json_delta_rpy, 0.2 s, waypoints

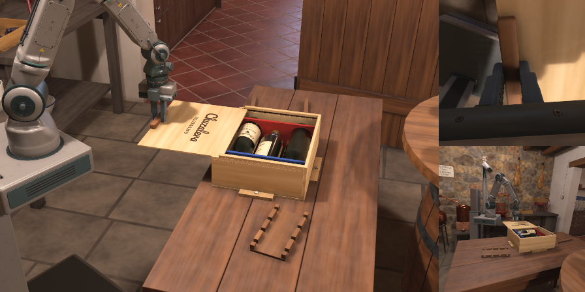R 414 -159 118, -1 0 -100, 44 -90 -1, 17. Base. Camera -619 -1328 913, 65 57 -50, 66 -75 0

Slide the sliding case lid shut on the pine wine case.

{"arm": {"position": {"x": 5.1, "y": -10.9, "z": -0.1}, "rotation": {"roll": -0.1, "pitch": 0.0, "yaw": 0.0}, "grip": 0.00}, "base": {"forward": -0.1, "left": 0.0, "turn_left": 0.0}}
